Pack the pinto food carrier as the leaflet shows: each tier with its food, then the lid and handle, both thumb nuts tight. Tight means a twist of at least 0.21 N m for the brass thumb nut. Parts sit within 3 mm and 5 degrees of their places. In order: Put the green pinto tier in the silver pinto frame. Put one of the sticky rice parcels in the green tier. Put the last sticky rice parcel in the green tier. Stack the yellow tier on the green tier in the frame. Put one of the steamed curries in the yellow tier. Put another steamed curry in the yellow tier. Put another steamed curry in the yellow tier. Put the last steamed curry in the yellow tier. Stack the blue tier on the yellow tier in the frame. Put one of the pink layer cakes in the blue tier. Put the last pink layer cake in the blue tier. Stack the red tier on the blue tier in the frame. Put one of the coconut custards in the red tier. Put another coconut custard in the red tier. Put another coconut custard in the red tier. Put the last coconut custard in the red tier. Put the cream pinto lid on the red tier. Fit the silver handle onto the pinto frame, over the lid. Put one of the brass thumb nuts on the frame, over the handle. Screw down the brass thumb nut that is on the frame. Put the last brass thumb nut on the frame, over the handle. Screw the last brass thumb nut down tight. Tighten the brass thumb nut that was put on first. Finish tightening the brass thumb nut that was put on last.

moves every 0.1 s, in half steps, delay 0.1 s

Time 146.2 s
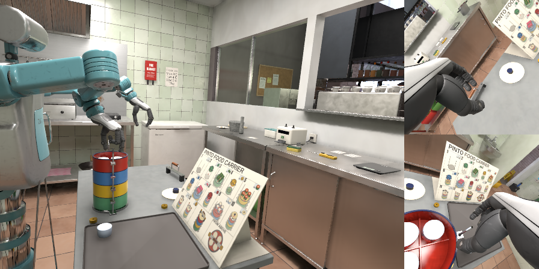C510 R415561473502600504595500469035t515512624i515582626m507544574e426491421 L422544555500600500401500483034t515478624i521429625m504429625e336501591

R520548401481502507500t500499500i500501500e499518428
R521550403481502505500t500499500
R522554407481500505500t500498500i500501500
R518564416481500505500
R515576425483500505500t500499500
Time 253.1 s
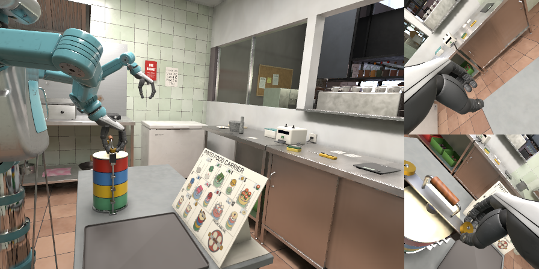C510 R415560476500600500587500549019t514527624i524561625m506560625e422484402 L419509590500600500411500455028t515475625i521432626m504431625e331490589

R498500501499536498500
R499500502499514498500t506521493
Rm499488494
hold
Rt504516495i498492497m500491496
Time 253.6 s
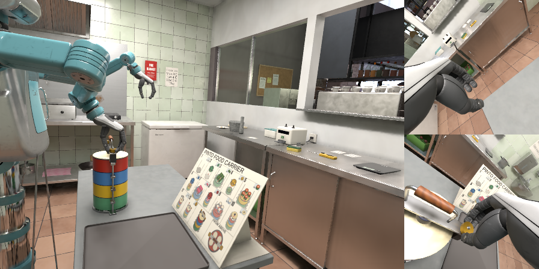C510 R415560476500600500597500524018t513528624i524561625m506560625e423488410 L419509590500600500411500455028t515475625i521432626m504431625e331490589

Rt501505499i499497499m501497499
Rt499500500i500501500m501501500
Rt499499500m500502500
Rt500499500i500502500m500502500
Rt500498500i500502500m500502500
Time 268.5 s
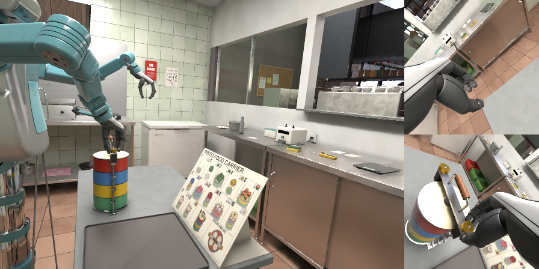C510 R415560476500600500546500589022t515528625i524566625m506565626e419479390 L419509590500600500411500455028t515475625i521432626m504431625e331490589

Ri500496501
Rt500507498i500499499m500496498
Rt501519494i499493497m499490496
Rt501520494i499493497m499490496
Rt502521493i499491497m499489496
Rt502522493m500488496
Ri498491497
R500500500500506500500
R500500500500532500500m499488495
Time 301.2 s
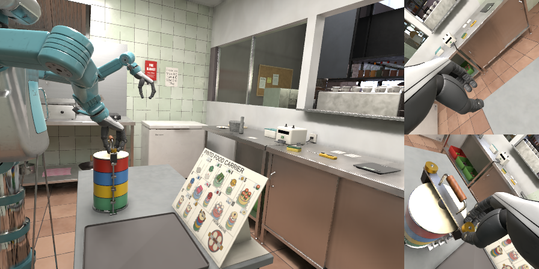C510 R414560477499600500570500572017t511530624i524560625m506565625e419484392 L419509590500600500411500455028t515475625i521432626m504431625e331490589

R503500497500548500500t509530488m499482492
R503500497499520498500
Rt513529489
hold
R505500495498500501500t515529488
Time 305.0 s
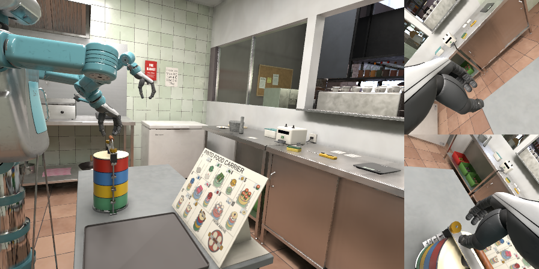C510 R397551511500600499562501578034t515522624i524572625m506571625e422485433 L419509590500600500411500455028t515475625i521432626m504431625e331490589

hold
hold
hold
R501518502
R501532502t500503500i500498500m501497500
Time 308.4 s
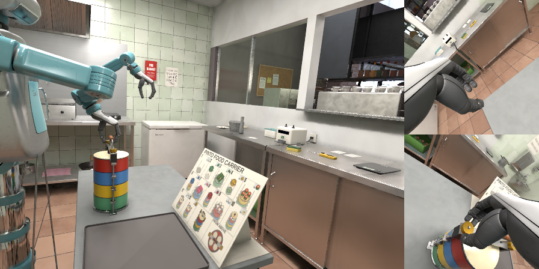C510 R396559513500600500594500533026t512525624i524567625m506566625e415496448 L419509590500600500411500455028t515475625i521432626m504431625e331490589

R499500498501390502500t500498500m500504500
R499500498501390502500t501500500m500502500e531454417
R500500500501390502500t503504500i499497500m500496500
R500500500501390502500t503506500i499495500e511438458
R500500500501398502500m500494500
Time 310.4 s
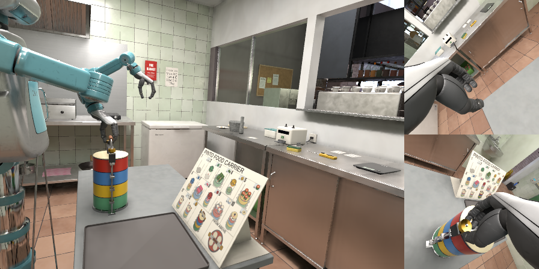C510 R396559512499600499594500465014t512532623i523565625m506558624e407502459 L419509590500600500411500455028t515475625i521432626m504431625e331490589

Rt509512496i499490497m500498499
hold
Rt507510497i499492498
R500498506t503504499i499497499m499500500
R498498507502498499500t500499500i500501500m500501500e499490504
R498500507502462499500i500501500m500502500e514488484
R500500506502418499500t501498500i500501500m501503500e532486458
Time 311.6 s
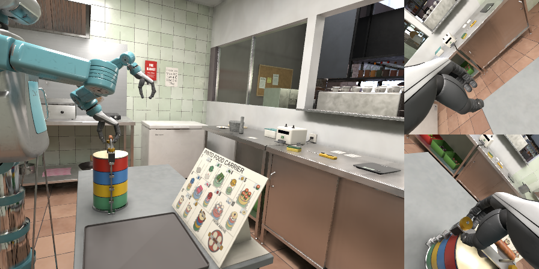C510 R396560513500600499582500558025t513527623i523572625m506562623e417494444 L419509589500600500411500455028t515475625i521432626m504431625e331490589

R493498504501386502500t502500501i501501500m501503502
R494498500501388502500t502502501i501502500m500502501e513440455
R494500500501394502500t501503501
R500498500502432501500t500504500
R502496501502478501500t500504500
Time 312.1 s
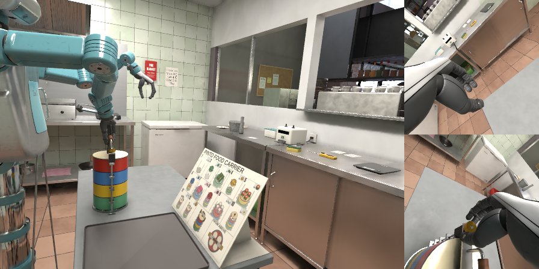C510 R395560513501600499498501600028t515529624i524573625m506570626e422479431 L419509590500600500411500455028t515475625i521432626m504431625e331490589

R499500498498532501500t500504500
R499502498498578501500t500501499i500499500m500498499e501564498
R502500501502604499500t501506498i500496499m500495498
R502498501502612499500t501510496i499494499m500491497e485558550
R502498501502612499500t501512496i499494499m500491497
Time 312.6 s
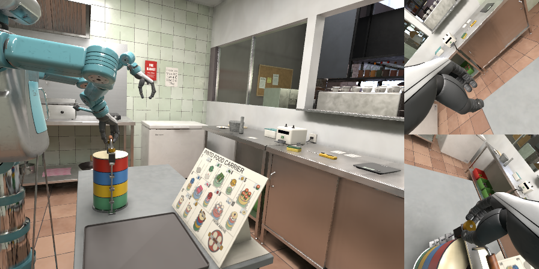C510 R395560513499600499547501588022t515533623i524570625m507571625e422486432 L419509590500600500411500455028t515475625i521432626m504431625e331490589

R501498502501612498500e467544584
R501498502499612498500t503511497i500495499
R501498502499612498500t505511497m499493498e453542584
R498498501499612498500m499495499e451526580
R499498502499608498500t506512497i499494499
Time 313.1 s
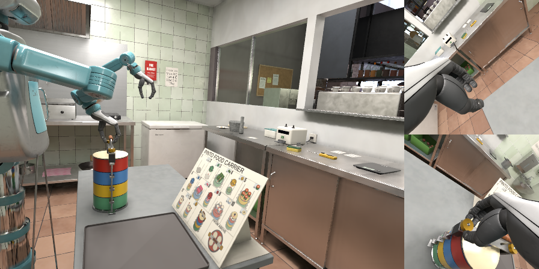C510 R395560513499600500600501507018t512534623i524569625m506565624e413498450 L419509590500600500411500455028t515475625i521432626m504431625e331490589

R501498504499576498500i499493499e465516545
R501498502499534498500t508512496
Rt508509497m500497499
Rt509510497
Rt508509497i498493498
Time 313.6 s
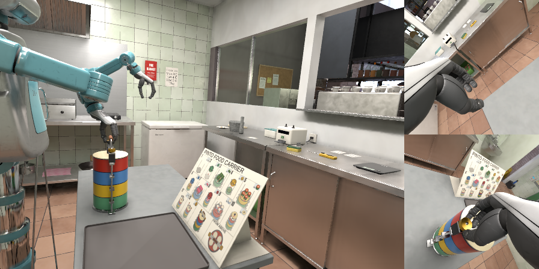C510 R395560513499600500594501465014t512537623i524569625m506561623e406502460 L419509590500600500411500455028t515475625i521432626m504431625e331490589

Rt508510497i498491498m500498500
hold
hold
hold
Rt506511497
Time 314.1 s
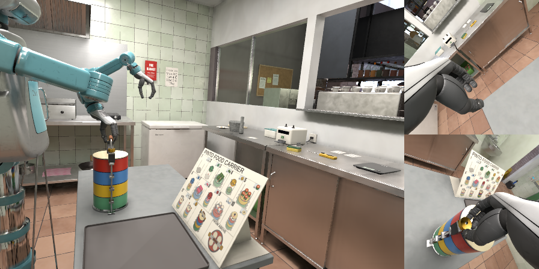C510 R395560513500600500594500465013t514536623i523569625m506559623e406502460 L419509590500600500411500455028t515475625i521432626m504431625e331490589

hold
hold
hold
R503498503
Rt505510497m500499500
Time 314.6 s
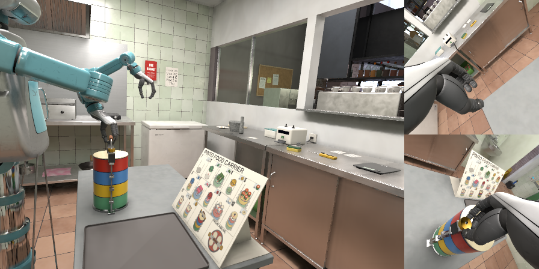C510 R395559513500600500594500465012t515537623i523570625m506559623e406502460 L419509590500600500411500455028t515475625i521432626m504431625e331490589

Rt502505499i500496499
R502500506500502500500t500499500i500501500m500501500
R502500506500472500500t500499500m500502500
R501500504500428500500t501498500i500502500m500503500e531488460
R501498502502398499500t501498500i500501500m500503500
R501498502502390499500t501497500i500502500m500504501
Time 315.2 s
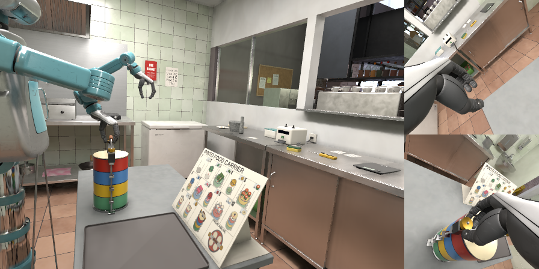C510 R395560513499600499600501507017t514534623i524574626m505560622e412499453 L419509590500600500411500455028t515475625i521432626m504431625e331490589

R500498506502388499500m500505501e546452425
R500498508502388499500t500498500m501507502
R496496509502386501500m501508502e533454418
R493498506501386502500t500498501i500498500m502506503e525452427
R491498505501388502500t500502501i500495500m502500503e515442450
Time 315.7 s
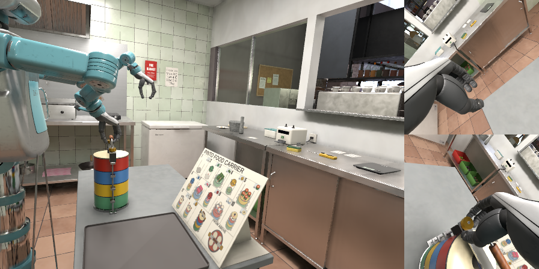C510 R396560513500600499556501583024t515532623i523575626m505567624e420490437 L419509590500600500411500455028t515475625i521432626m504431625e331490589

R494500500501392502500i500494500m501501501e506426478
R496498499502422501500t501504500i500494500m500499499
R500498500502466501500t500504500i500494500
R500500500501520502500t500499500i500494500
R499502498498570501500t500503499i500498499m500496499
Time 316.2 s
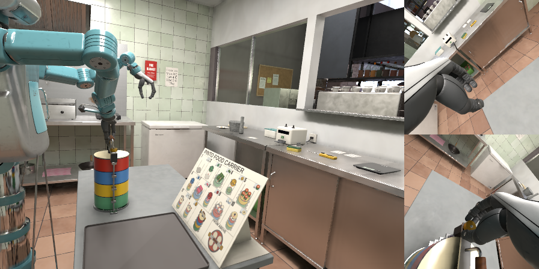C510 R395559514500600500495500600022t515533625i524568626m506572626e422476431 L419509590500600500411500455028t515475625i521432626m504431625e331490589

R502500499500600500500t501509497i500497499m500493498e496568516
R506500500501612498500t502514495i499494498m500490497
R504498499501614498500t501513496i499492498m500489497e479548566
R505498496499612498500
R505500496499612498500t504512496
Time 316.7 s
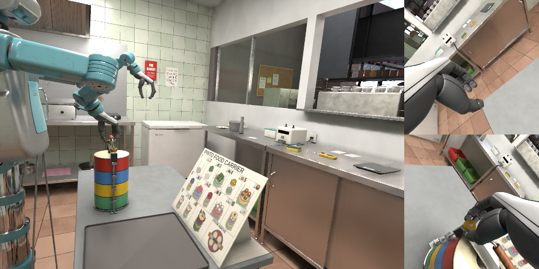C510 R394559514499600500575501566018t512536623i526567625m507572626e420491438 L419509590500600500411500455028t515475625i521432626m504431625e331490589

R507500494499614498500i497493498e453546579
R506500492498614499500t505513496e452530575
R506500492498612499500e452524567
R504500491497584497500e463514547
R503502489498542499500i499496499e483506521
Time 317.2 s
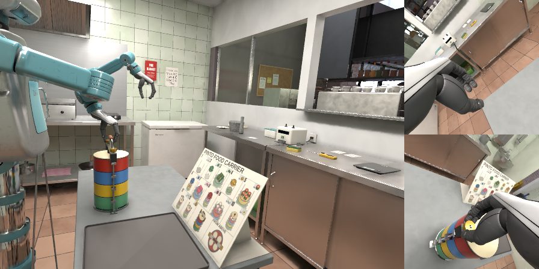C510 R395559515499600501597501474021t514533625i524565625m509573627e408501458 L419509590500600500411500455028t515475625i521432626m504431625e331490589

R503502489
Rt505516495i500499500m497488496
hold
hold
R502502493t502507498i500499500m498495499
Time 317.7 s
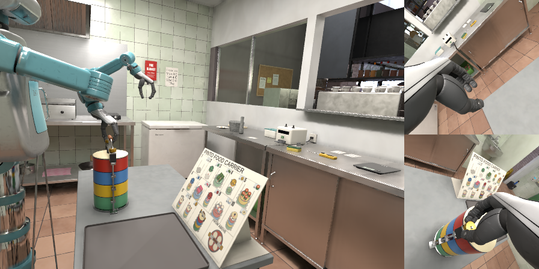C510 R395559515500600501594501465020t515533625i524564625m509573627e406501461 L419509590500600500411500455028t515475625i521432626m504431625e331490589

R503498497t499500500i500500499m500501500
R503496497t499499500i500501500
Rt498499500i500502500m500501500
Rt498500499i500502500m500503500
Rt498499499i500503500m500504500
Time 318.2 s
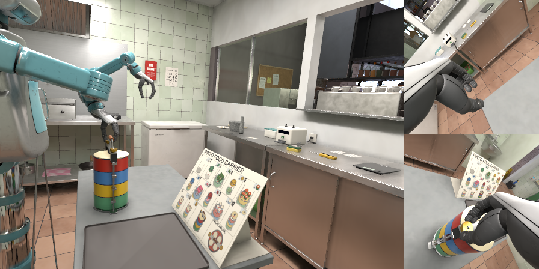C510 R395559515500600501593501464027t516529625i524566625m509575627e406501461 L419509590500600500411500455028t515475625i521432626m504431625e331490589

Rt499489499i500510500m499507499
Rt499488499i500508501m498503499
Ri500505501m498499499
Rt501498500m498496499
Ri500499500m499496500
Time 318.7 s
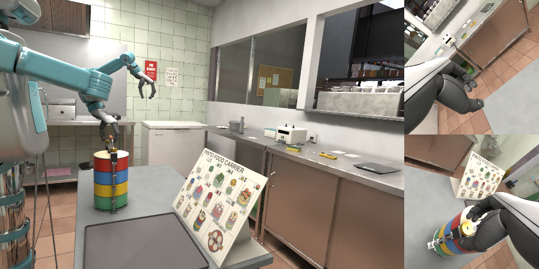C510 R395558515500600500593500464044t514517624i524575626m507577626e406501461 L419509590500600500411500455028t515475625i521432626m504431625e331490589

R500502500500478500500
R502502499500444500500m500498500
R501502498500420500500e536466459
R501502498500412500500i500499500
R500504500500412500500t500501500m500499500
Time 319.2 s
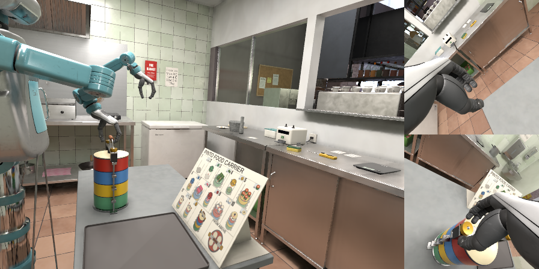C510 R396559514500600500599500514040t515519624i524574626m506574625e412495453 L419509590500600500411500455028t515475625i521432626m504431625e331490589

R500504500500412500500t500506499i500497499m500497499e535464440
R500502500500412500500t500503500i500498500m500497500
R500500500501412502500t500503500i500498500m500498500e529464434
R500500500501436502500t500508499i499495499m500496499
R502498499502470501500t500502500i500499500m500498500
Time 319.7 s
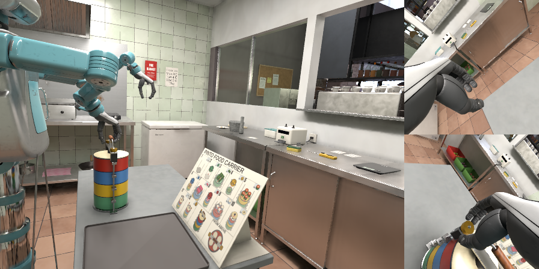C510 R395560514500600500562500578032t515524624i524570625m506571625e420487439 L419509590500600500411500455028t515475625i521432626m504431625e331490589

Rt500498500i500501500m500501500
R500500500500500500500m500502501
hold
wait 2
R501502502m500499499
Rt500504500i500496500m500494499
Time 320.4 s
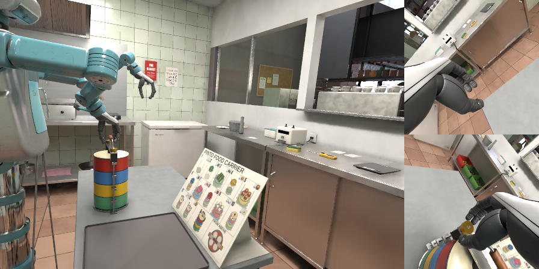C510 R395559514500600500560500580034t515522624i524571625m506572626e420486437 L419509590500600500411500455028t515475625i521432626m504431625e331490589

Rm500495500
Rt500504500i500496500m500496500
Rt500503500i500496500m500496500
Rt500503500i500496500m500495500
Rt500503500i500496500
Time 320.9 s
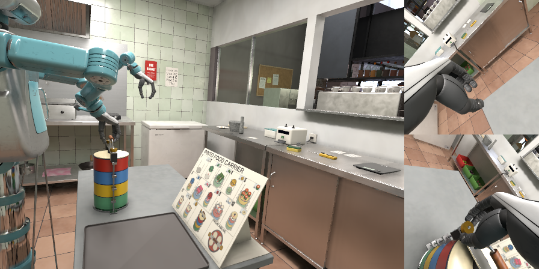C510 R396560515500600500560500580024t515527624i524566625m506565625e420487438 L419509590500600500411500455028t515475625i521432626m504431625e331490589

Rt500499500i499500500m500501500
Rt501512497i499495499m500495498
Rt502524492i498489496m499490495
Rt503531488i498485494m499486493
hold
Rt503529488i498484494m500486494
R501498502i498484495
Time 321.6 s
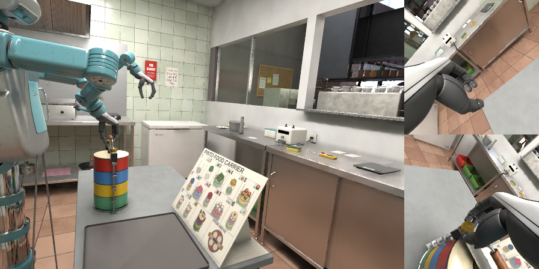C510 R396560514500600500560500580018t515530624i524564625m507562624e420487438 L419509590500600500411500455028t515475625i521432626m504431625e331490589

hold
R499498502500520500500
R499500502500552500500e486516539
R501500502500572500500
R501500502500578500500t507530488i498486495m498486494
R500498500500560500500
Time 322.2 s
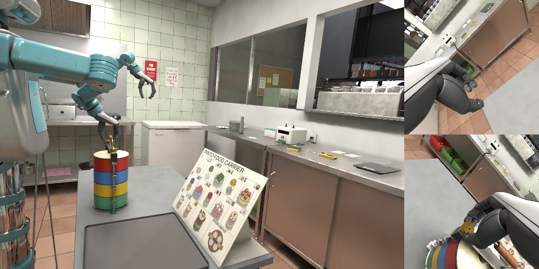C510 R395560515500600500585500552017t509530623i524561625m508563625e418490444 L419509590500600500411500455028t515475625i521432626m504431625e331490589

R499498498500528500500t513530488m498485493
R499498498499508498500
Rt516530489m499484493
hold
hold
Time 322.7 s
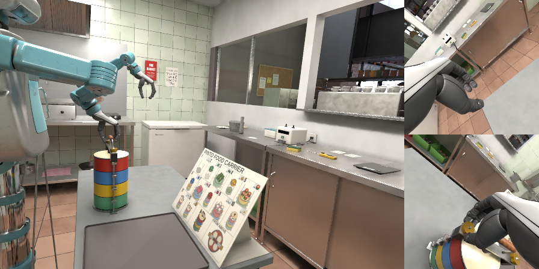C510 R395560515501600500594499535016t508530623i525561625m506563625e415494449 L419509590500600500411500455028t515475625i521432626m504431625e331490589

Rt516530488
Ri496485494m500486493
Rt509529489m500488494
Rt504514496i498493498m500494498
Rt498500500i501500500m500501500
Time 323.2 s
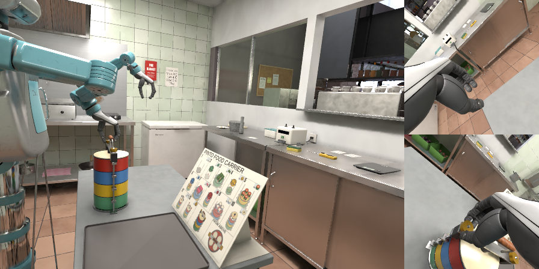C510 R396560514500600500594500534018t516529624i524564625m506561625e415494449 L419509590500600500411500455028t515475625i521432626m504431625e331490589

R499500504t498499500i501500500m500501500
Rt499499500i501501500m500502500
Rt500499500i500502500m500502500
Rt501498500i500503500m500503500
Rt501494500i500507500m500508500
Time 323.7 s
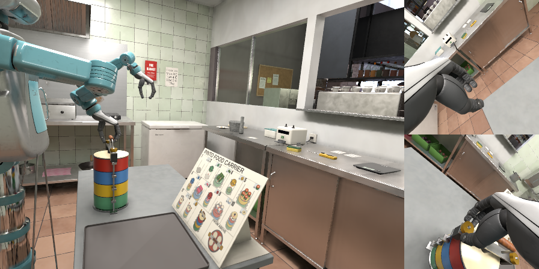C510 R395560515500600500594500534024t514526624i525566625m506564625e415494450 L419509590500600500411500455028t515475625i521432626m504431625e331490589

Rt501494500i499505500m500508500
Rt501497500m501505500
hold
R500500500500474500500e512482482
R502500499500434500500t500501500
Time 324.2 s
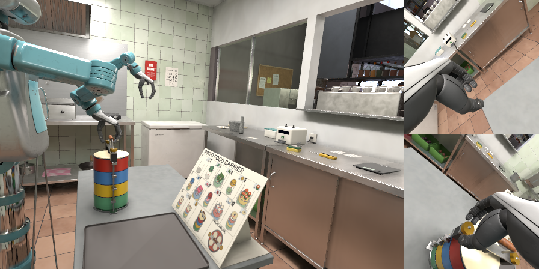C510 R395560515500600500593500536035t515522624i524571625m506571625e415494450 L419509590500600500411500455028t515475625i521432626m504431625e331490589

R502500499500408500500e533460431
R501500498501398502500
R499498498501422502500
R500498500500464500500
hold
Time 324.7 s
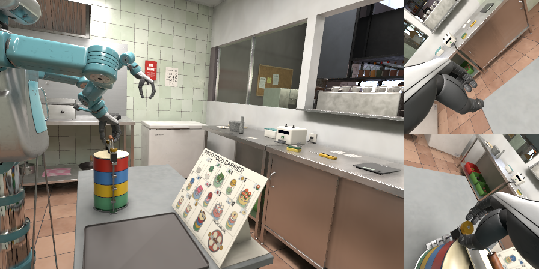C510 R396560514500600500547500589034t515522624i524571625m507571625e421485435 L419509590500600500411500455028t515475625i521432626m504431625e331490589

hold
hold
hold
Rt500503500i500497500m500498500
R498500501t500505500i500495500m500495500
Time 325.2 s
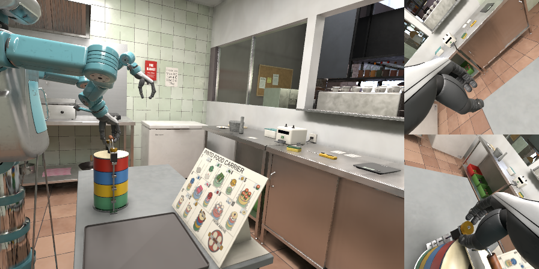C510 R396560515500600500546500589034t515522624i524571625m507571625e421485435 L419509590500600500411500455028t515475625i521432626m504431625e331490589

Rt500505500i500495500
Rt500505500i500495500m500495500
Rt500499500i500495500m500495500
Rt500499500i500495500m500495500
Ri500499500m500495500
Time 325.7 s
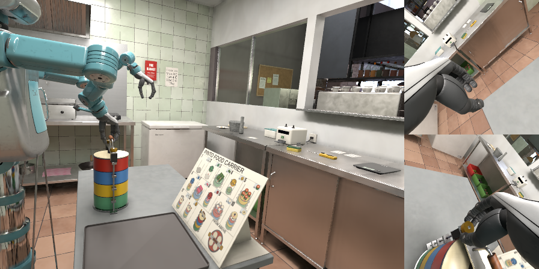C510 R395560515500600500546500589023t515526625i524564626m507564625e421485435 L419509590500600500411500455028t515475625i521432626m504431625e331490589

R500500500t501513497i499495498m500496498
Rt503525492i498490496m499491495
Rt503527491i498488496m499491495
Rt503522493i498489497
Rt503522493
hold
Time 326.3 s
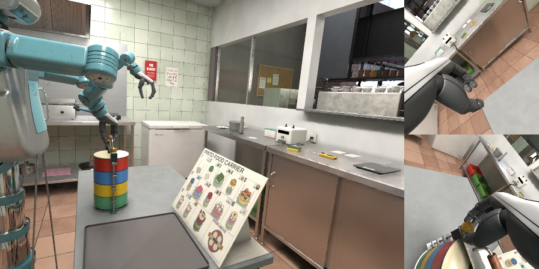C510 R395560515500600500546500589019t514529624i524563625m506562625e421485435 L419509590500600500411500455028t515475625i521432626m504431625e331490589

hold
R500498500500504500500
R500498500500532500500e495506520
R501500502500562500500
R501500502500576500500t505525491i498487495m500489495
R502498499500574500500t508528490i498486495m500487495e478526554
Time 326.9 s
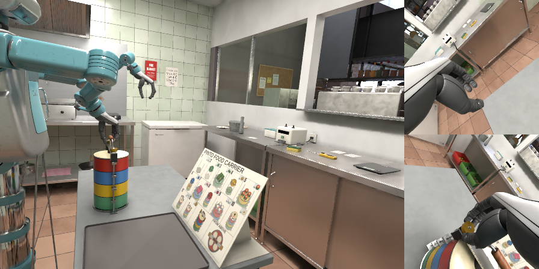C510 R395560515500600500569500572019t510529624i524561625m506563625e420487439 L419509590500600500411500455028t515475625i521432626m504431625e331490589

R502500499500548500500t510531488i497486494m499484493
R503500497i497488495
Rt509530488m498482492
hold
hold
hold
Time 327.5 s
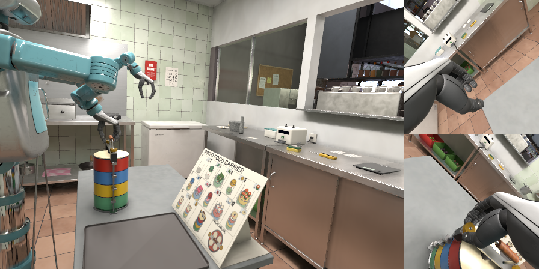C510 R395560516499600501586500550017t511530624i523559624m507565625e417491446 L419509590500600500411500455028t515475625i521432626m504431625e331490589

hold
R501500498500500500500
Rt510530488
R501500498
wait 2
R500500500500500500500
hold
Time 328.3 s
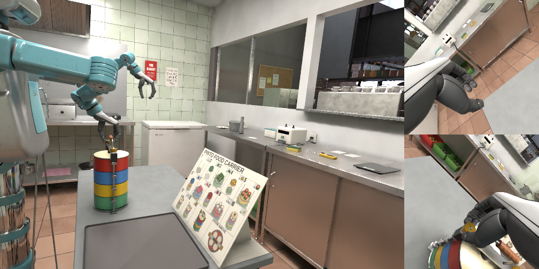C510 R395560516500600501586500551017t513530624i523559624m506565625e417491447 L419509590500600500411500455028t515475625i521432626m504431625e331490589

hold
Rt510530487m499482491
Rt506519494i499494498m499488495
Rt501503500i500499500m500498500
Rt499499500i500501500m500501500
Rt500499500i500501500m500501500
Rt500499500i500502500m500502500
